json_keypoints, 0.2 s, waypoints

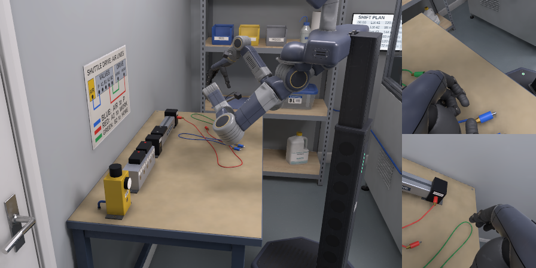R 545 -62 227, 0 0 -100, 100 0 0, 96, tips 15 -12 123, 21 106 124, 4 106 125, -13 107 122, -28 104 102. L 353 96 52, -37 18 -91, -2 98 21, 10, tips 17 -29 106, 17 -64 108, 6 -44 74, -10 -40 66, -21 -39 59. Base. Camera -366 1553 725, 49 -78 -38, -85 -53 0
{"right": {"points": [545.2, -61.5, 346.5, 486.9, -61.9, 226.7, 602.9, -61.9, 226.4], "thumb": [14.9, -12.0, 123.1], "index": [21.1, 105.6, 124.2], "middle": [3.9, 106.3, 125.3], "ring": [-12.5, 106.7, 121.6], "little": [-28.2, 104.3, 102.2]}, "left": {"points": [397.5, 73.6, 161.2, 352.2, 110.0, 55.1, 352.9, 81.0, 49.0], "thumb": [17.4, -29.4, 106.4], "index": [17.5, -64.4, 108.2], "middle": [6.4, -43.8, 73.8], "ring": [-10.1, -40.0, 65.8], "little": [-21.5, -38.8, 59.4]}, "base": [0.0, 0.0, 0.000]}

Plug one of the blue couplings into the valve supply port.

{"right": {"points": [545.2, -61.9, 346.5, 486.9, -62.2, 226.6, 602.9, -62.3, 226.3]}, "left": {"points": [396.9, 73.1, 157.9, 352.0, 109.4, 51.7, 352.7, 80.7, 45.6], "thumb": [17.4, -29.3, 106.4], "index": [17.4, -64.0, 108.1], "middle": [6.4, -43.9, 74.1], "ring": [-10.2, -40.1, 65.2], "little": [-21.3, -39.0, 59.5]}, "base": [0.1, -0.1, 0.000]}
